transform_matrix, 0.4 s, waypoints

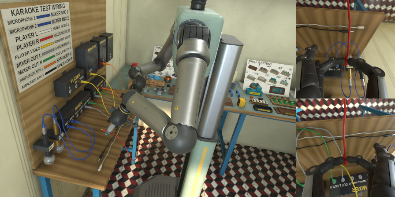R 374 -16 124, 39 10 -92, 3 99 12, 5, tips 0 -14 128, 23 78 146, 0 9 131, -23 77 145. L 391 220 180, 50 -1 -87, 9 99 4, 5, tips 0 14 130, 23 -77 145, 0 -9 132, -23 -77 145. Base. Camera 173 1013 821, 5 -88 -48, -99 -10 9
right matrix: -0.922 0.034 0.385 0.374 0.076 0.992 0.096 -0.016 -0.379 0.118 -0.918 0.124; gripper: 0.005; thumb: 0.000 -0.014 0.128; index: 0.023 0.078 0.146; middle: 0.000 0.009 0.131; ring: -0.023 0.077 0.145
left matrix: -0.863 0.091 0.498 0.391 0.102 0.995 -0.007 0.220 -0.496 0.045 -0.867 0.180; gripper: 0.005; thumb: 0.000 0.014 0.130; index: 0.023 -0.077 0.145; middle: 0.000 -0.009 0.132; ring: -0.023 -0.077 0.145
base: 0.000 0.000 0.000

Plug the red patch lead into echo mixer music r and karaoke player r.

right matrix: -0.922 0.034 0.385 0.373 0.078 0.992 0.099 -0.022 -0.379 0.121 -0.917 0.124; gripper: 0.000; thumb: 0.000 -0.006 0.122; index: 0.023 0.077 0.146; middle: 0.000 -0.003 0.124
left matrix: -0.862 0.092 0.498 0.390 0.104 0.995 -0.004 0.214 -0.496 0.049 -0.867 0.182; gripper: 0.000; thumb: 0.000 0.004 0.124; middle: 0.000 0.006 0.122
base: 0.000 0.000 0.001
